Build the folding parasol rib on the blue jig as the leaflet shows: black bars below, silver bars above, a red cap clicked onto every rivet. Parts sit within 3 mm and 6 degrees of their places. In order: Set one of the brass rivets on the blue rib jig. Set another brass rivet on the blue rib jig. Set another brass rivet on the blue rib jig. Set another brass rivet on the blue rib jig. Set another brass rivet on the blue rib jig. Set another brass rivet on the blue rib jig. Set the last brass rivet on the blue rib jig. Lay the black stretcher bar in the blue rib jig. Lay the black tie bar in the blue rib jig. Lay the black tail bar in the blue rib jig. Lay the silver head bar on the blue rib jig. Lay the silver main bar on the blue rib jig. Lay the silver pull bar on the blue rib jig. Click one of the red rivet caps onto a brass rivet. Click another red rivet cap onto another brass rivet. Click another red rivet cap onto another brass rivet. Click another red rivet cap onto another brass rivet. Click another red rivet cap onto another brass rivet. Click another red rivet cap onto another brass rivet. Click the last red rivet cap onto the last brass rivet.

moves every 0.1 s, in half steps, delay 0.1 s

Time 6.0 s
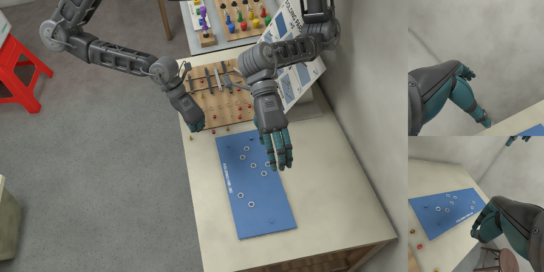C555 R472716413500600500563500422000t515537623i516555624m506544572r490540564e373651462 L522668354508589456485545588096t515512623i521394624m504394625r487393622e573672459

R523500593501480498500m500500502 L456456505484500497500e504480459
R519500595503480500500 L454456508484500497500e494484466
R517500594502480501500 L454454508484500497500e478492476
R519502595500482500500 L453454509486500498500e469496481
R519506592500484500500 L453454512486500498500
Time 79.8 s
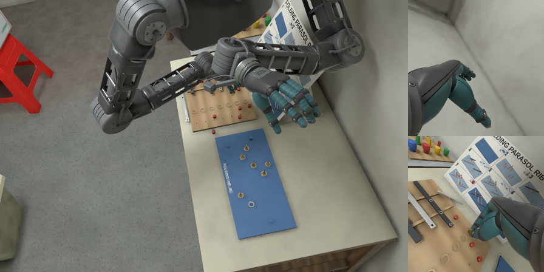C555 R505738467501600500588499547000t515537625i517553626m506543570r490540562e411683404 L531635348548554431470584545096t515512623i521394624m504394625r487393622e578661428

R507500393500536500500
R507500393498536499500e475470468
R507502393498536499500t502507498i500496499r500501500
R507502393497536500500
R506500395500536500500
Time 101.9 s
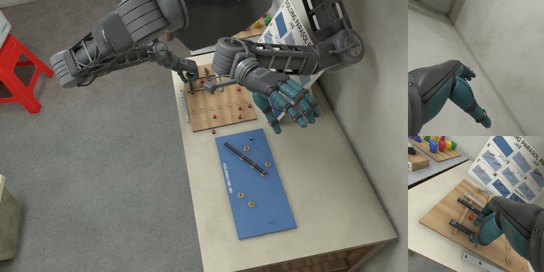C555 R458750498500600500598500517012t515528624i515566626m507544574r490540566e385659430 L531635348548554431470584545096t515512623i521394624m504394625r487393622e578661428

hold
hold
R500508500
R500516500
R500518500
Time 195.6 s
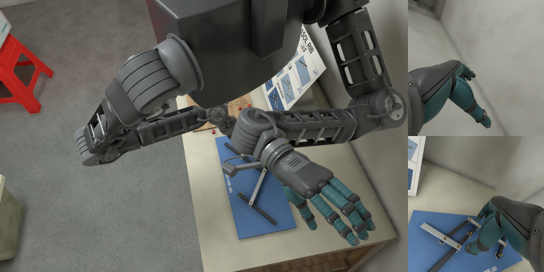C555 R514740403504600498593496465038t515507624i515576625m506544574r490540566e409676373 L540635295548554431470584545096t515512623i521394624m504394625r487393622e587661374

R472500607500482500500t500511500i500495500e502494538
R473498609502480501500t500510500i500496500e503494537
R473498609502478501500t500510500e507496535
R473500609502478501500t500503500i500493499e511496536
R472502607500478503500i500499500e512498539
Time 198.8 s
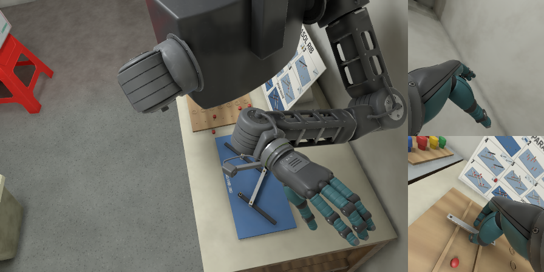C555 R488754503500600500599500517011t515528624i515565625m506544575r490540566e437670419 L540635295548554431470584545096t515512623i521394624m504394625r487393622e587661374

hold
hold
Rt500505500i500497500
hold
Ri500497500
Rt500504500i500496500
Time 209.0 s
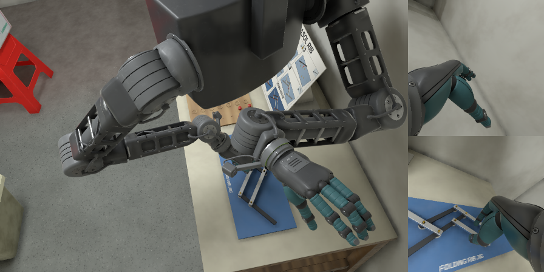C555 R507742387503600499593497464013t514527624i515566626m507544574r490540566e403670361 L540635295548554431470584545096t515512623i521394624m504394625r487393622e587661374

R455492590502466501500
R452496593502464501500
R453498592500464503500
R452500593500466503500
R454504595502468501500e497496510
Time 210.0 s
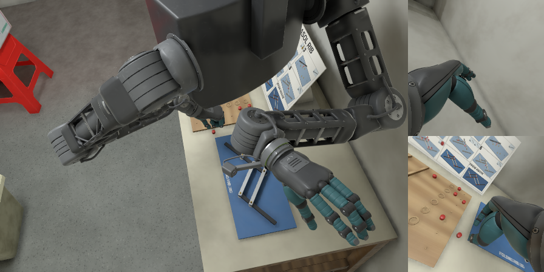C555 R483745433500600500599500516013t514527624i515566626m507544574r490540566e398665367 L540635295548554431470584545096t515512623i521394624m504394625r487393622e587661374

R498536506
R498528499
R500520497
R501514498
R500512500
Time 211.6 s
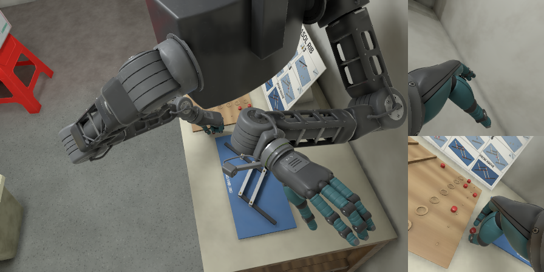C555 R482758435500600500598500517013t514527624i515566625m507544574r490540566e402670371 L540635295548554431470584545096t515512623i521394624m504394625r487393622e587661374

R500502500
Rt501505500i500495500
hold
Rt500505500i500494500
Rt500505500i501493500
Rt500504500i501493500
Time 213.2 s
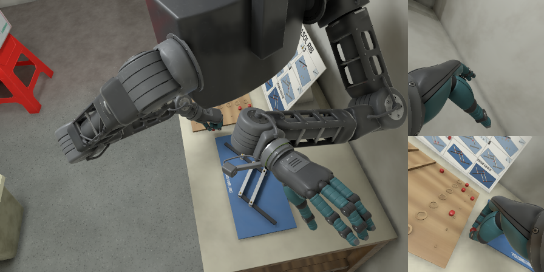C555 R482752435500600500598500517003t515533624i516558626m507544569r490540561e401668370 L540635295548554431470584545096t515512623i521394624m504394625r487393622e587661374

R500474500
R500484500
hold
hold
hold
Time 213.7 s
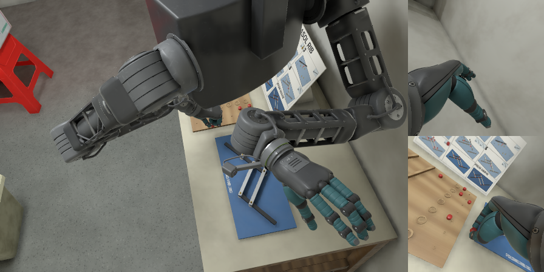C555 R482747435500600500598500517003t515533624i516558626m507544567r490541560e399666370 L540635295548554431470584545096t515512623i521394624m504394625r487393622e587661374

R503484497
R511468491500502500500
R528462479e501502490
R550466463497504500500e511514491
R570476449497506500500
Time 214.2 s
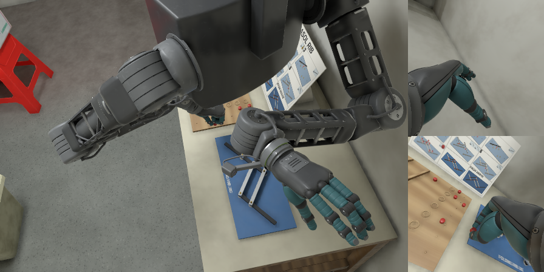C555 R486741432500600500599500516003t515533624i516558626m507544567r490541560e398665369 L540635295548554431470584545096t515512623i521394624m504394625r487393622e587661374

R578488443498508499500
R579500441498508499500
R575506443498508499500
R564512452498506499500
R548518465498506499500
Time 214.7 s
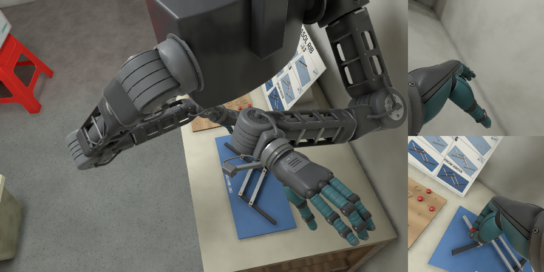C555 R507739417501600498600499509003t515533624i516558626m507544567r490541560e406673368 L540635295548554431470584545096t515512623i521394624m504394625r487393622e587661374

R529524478
R516526487
R507524495
R501520498500502500500
R500516500
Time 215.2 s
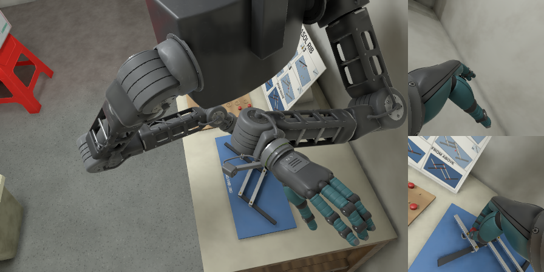C555 R513746413501600497600499507003t515533624i516558626m507544567r490541560e411678368 L540635295548554431470584545096t515512623i521394624m504394625r487393622e587661374

R500510500
R500506500
hold
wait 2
R500502500
R500506500498500499500e505504494
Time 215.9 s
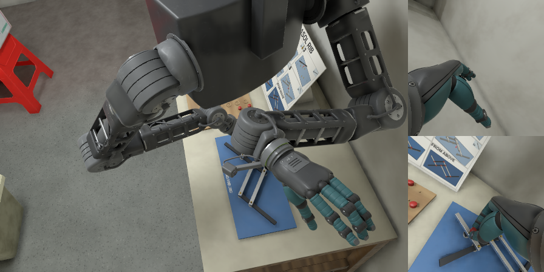C555 R513748413501600497600499506003t515533624i516558626m507544567r490541560e411678368 L540635295548554431470584545096t515512623i521394624m504394625r487393622e587661374

R500510500e505504494
R500512500
R500510503t501507498i501495499r500501499
R502506501
R500502500
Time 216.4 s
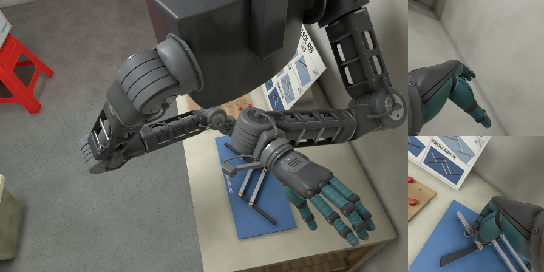C555 R513750413502600496600499506003t515534624i516558626m507544567r490541560e412679368 L540635295548554431470584545096t515512623i521394624m504394625r487393622e587661374

hold
hold
hold
hold
hold
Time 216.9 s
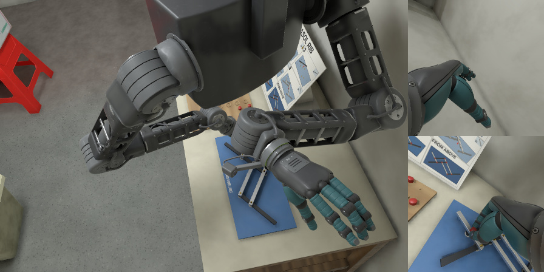C555 R513750413502600497600499506002t516534624i516559626m507544567r490542559e412679368 L540635295548554431470584545096t515512623i521394624m504394625r487393622e587661374

Rt500505499
Rt500502500i500498500
Rt500499500i500501500
Rt500497500i500503500
Rt500496499i500504499
Rt500497500
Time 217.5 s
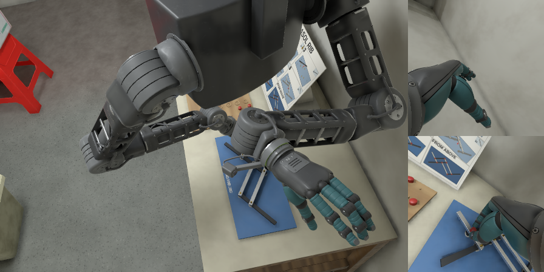C555 R513750413502600497600499506005t515533624i516560627m507544567r490542559e412679368 L540635295548554431470584545096t515512623i521394624m504394625r487393622e587661374

Rt500499500i499503500m500500502r500499502
Rt500501500i499501500r500499505
Rt500501500r500499505
R500492500m500500502r500499504
R500484500t500504500i501493499m499499506r500499503
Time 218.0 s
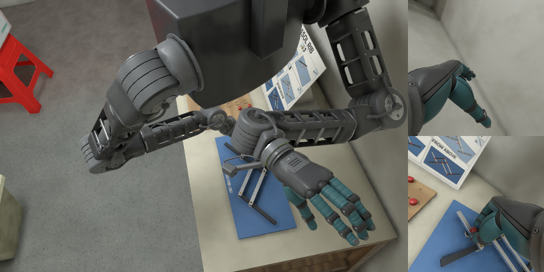C555 R513750413502600497600499506008t515531624i515564626m507544568r490541563e412679368 L540635295548554431470584545096t515512623i521394624m504394625r487393622e587661374

R500482500503500503500
R500486500507500504500t500504500i501494500
R501492498t499504500i500496500
Ri500496500
Rt500504500i501495500
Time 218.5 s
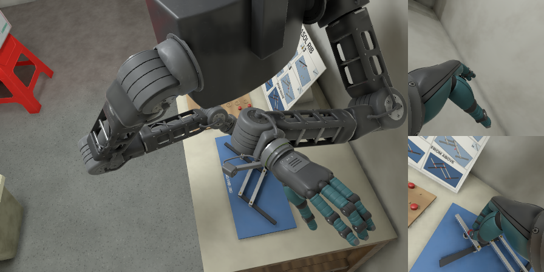C555 R513747413500600500600500506000t515535624i516557626m506543574r490540566e412678367 L540635295548554431470584545096t515512623i521394624m504394625r487393622e587661374

Rt500504500i500495500
Rt500504500
Rt500504500
Rt501503499i501495499
R501502498t501505498i501494498m501500498r500501498
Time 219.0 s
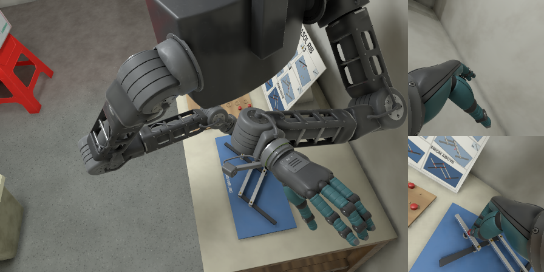C555 R513747413500600500600500506000t515539625i517551626m506543574r490540566e412678367 L540635295548554431470584545096t515512623i521394624m504394625r487393622e587661374

R501506498m501500497r500500497
Rm500500497r500500497
R500506500m500500497r500500497
R500508500m500500497
R498510499r500501498
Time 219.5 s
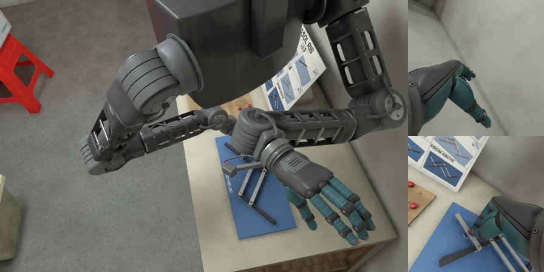C555 R513748413500600500600500506000t515539624i517550625m506543570r490540562e412679367 L540635295548554431470584545096t515512623i521394624m504394625r487393622e587661374

R495514496t501507498i501494498
R494516495t501511496i502490496m500501498r500501498
R494520495t501513496i502488495m500500497r500501498
R494522495m500500497r500501497
R492522494m500500497
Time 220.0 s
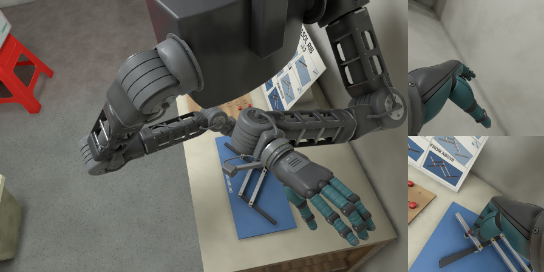C555 R513749413501600501600499506000t515539624i517550625m506544567r490542559e412679366 L540635295548554431470584545096t515512623i521394624m504394625r487393622e587661374

R490524494r500501497
Rm500501498
hold
hold
hold
R495514496t503520492i504481491r500500501
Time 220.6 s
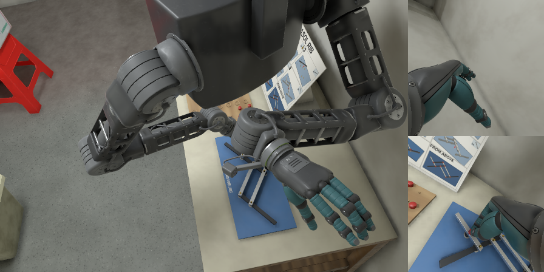C555 R513749413502600501600498506000t515540624i517550625m507545563r490543556e412678366 L540635295548554431470584545096t515512623i521394624m504394625r487393622e587661374

R496506499t503522491i504478490m500500501
R499496502t503523490i505477489r500499501
R500488503r500499501
R500476506500498500500t503515494i503487494m500500503r500499503
R500466513500496500500t502499498i500504499m500500506r500499505
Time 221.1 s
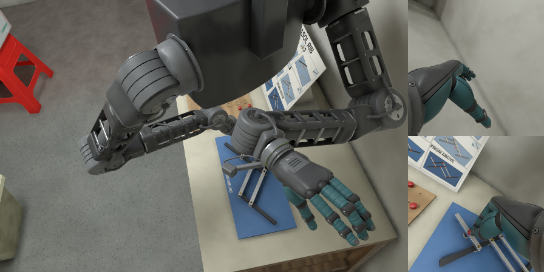C555 R513747413500600500600500506000t514540624i517549625m506545564r490542557e412679367 L540635295548554431470584545096t515512623i521394624m504394625r487393622e587661374

R496466539500490500500t501488500i498516500m500500506r500500506
R494472566500484500500t501487501i498518502m500500506r500499506
R493482589500476500500i498513501m500500502
R491492597500470500500m500500502e525516526
R491502600500468500500m500500502r500499501
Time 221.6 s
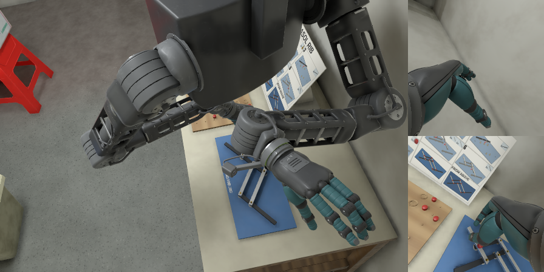C555 R511740429500600500598500521012t515528624i515566626m507544572r490541565e413679372 L540635295548554431470584545096t515512623i521394624m504394625r487393622e587661374

R492510593500470500500
R493522576502478501500m500499501
R494530553502484501500
R496534526
R498532509
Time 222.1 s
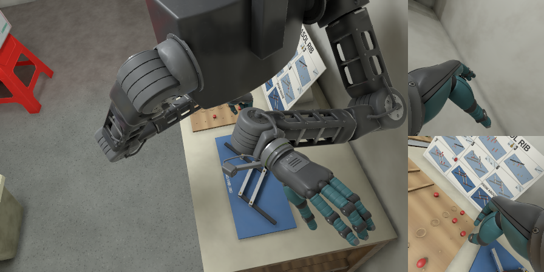C555 R509745448500600500591501542013t515527625i515566625m507544574r490540566e420683379 L540635295548554431470584545096t515512623i521394624m504394625r487393622e587661374

R499528502
R500520500
R500514500
R500512500
hold
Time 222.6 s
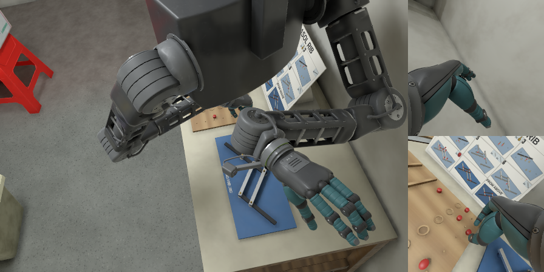C555 R509751449500600500591500542013t515527625i515566625m507544574r490540566e421684379 L540635295548554431470584545096t515512623i521394624m504394625r487393622e587661374

hold
hold
R499506502
R498512506
R498516506
R497518503
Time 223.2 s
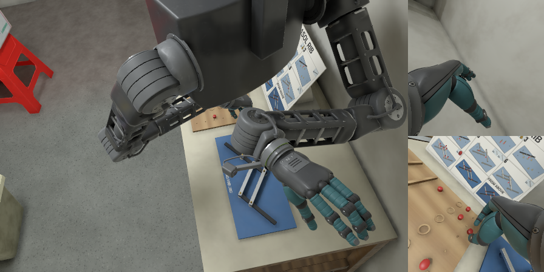C555 R509753449500600500591500542013t515527625i515566625m507544574r490540566e422684380 L540635295548554431470584545096t515512623i521394624m504394625r487393622e587661374

R500516500
R500510500
R500504500
hold
R500502500t500506500i501495500
hold
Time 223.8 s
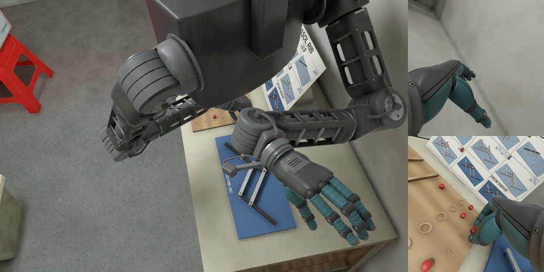C555 R509756450500600500591500542013t515527625i515566625m507544574r490540566e423684380 L540635295548554431470584545096t515512623i521394624m504394625r487393622e587661374

Rt500506500i500495500
Rt500507499i500495500
Rt500507499i500495500
Rt500507499i501495500
Rt500503499i500497499
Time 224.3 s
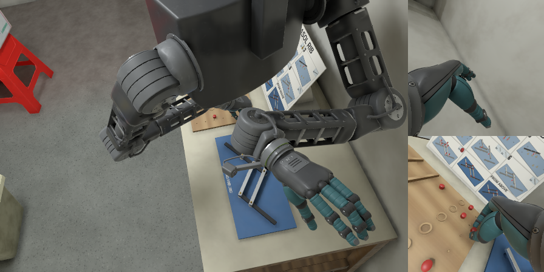C555 R509756450500600500591500542003t515534625i516560626m507543574r490540566e423684380 L540635295548554431470584545096t515512623i521394624m504394625r487393622e587661374

Rt501506498i501494498m500500498r500501498
R498498499m500500497r500500497
R498486499t501507498i501493498m500500497r500500497
R500472500m500500497r500500497
R499464502e495498493
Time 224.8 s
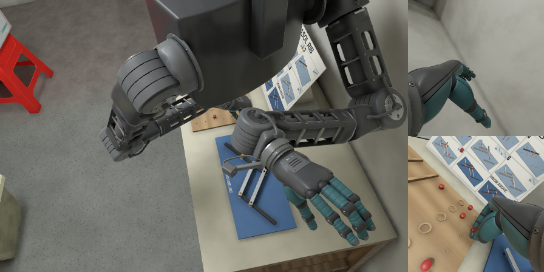C555 R509755450500600500591500542002t515534624i516559626m507544571r490540563e422684380 L540635295548554431470584545096t515512623i521394624m504394625r487393622e587661374

R500466500m500500497r500500497e497498495
R501476498
R502484501m500500497r500501498
hold
hold
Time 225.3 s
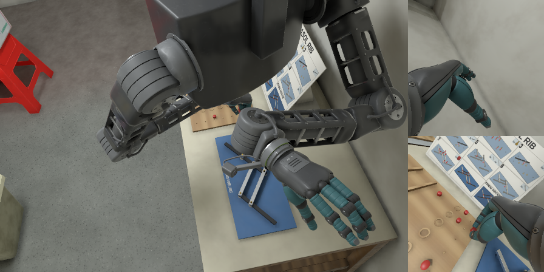C555 R509747450500600500591500542002t515534624i516559626m507544568r490541560e421683379 L540635295548554431470584545096t515512623i521394624m504394625r487393622e587661374

hold
R500484494
R499466483
R496462455498502499500
R498468425498506499500
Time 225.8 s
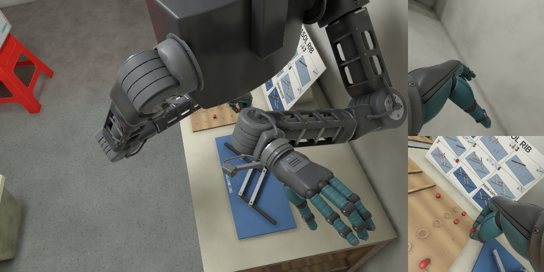C555 R509743448500600500591500542002t515534624i516559626m507544567r490541559e420683379 L540635295548554431470584545096t515512623i521394624m504394625r487393622e587661374

R499478402500508500500
R499488394500510497500
R498498388500512497500
R498506391498512499500
R499512405498510499500e485482435
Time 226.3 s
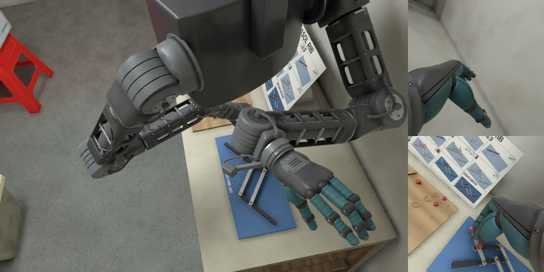C555 R508738423501600500594499534002t515534624i516559626m507544567r490541559e412678363 L540635295548554431470584545096t515512623i521394624m504394625r487393622e587661374

R499518421498508499500
R500524445498506499500
R499528467498506499500
R499526486
R498522496
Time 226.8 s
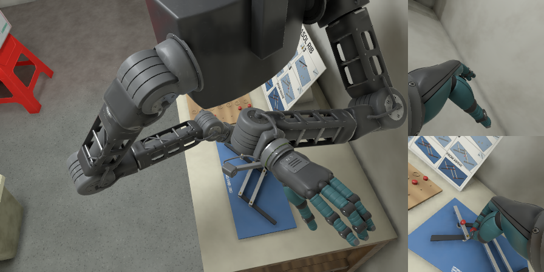C555 R508743404502600499596498527002t515534624i516559626m507544567r490541559e409675351 L540635295548554431470584545096t515512623i521394624m504394625r487393622e587661374

R500518500
R502512501
R500506500
hold
hold
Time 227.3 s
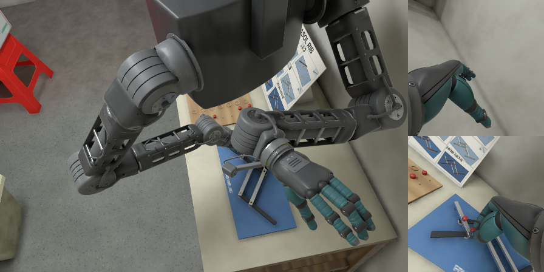C555 R508747404503600499596498527002t515534624i516559626m507544567r490541559e410675351 L540635295548554431470584545096t515512623i521394624m504394625r487393622e587661374

R502504501
R500508503498500499500
R502510501
R499510502
R500510500
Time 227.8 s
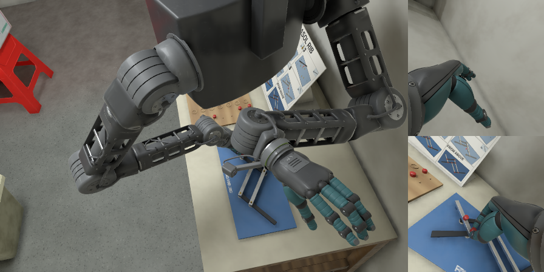C555 R508749404503600498596498527002t515534624i516559626m507544567r490541559e410676352 L540635295548554431470584545096t515512623i521394624m504394625r487393622e587661374

R500506500
hold
R500502500
hold
R500500500
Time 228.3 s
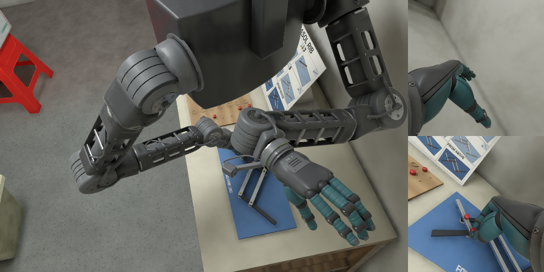C555 R508750404503600498596497527002t515534624i516559626m507544567r490541559e410676352 L540635295548554431470584545096t515512623i521394624m504394625r487393622e587661374

Rt502505499i501495499
Rt500502500i500498500
Rt500499500i500501500
Rt500497500i500503500
Rt500497499i500503499
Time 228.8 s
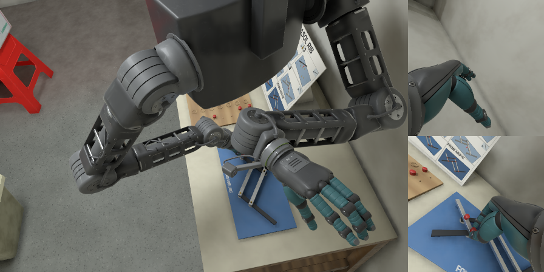C555 R508750404503600498596497527004t515533625i516560626m507544566r490541559e410676352 L540635295548554431470584545096t515512623i521394624m504394625r487393622e587661374

hold
Rt500499500i499502500m500500502r500499502
Rm500501503r500499504
Rm500501504r500499505
R500492500m499501504r500500504
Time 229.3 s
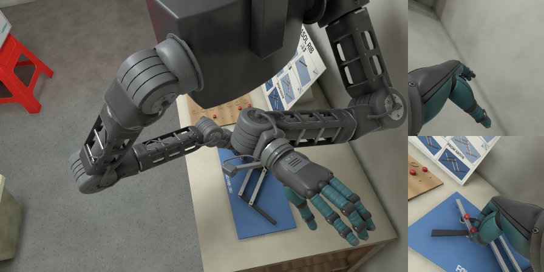C555 R508750404503600498596498527008t515531624i515563626m507544569r490540562e410676352 L540635295548554431470584545096t515512623i521394624m504394625r487393622e587661374

R500484500t500505500i501494500m499499505r500500503
R500482500502500504500r500500502
R501486498505500507500t500505500i501493500
R503490500t500505500i501494500
Rt500505500i501494500
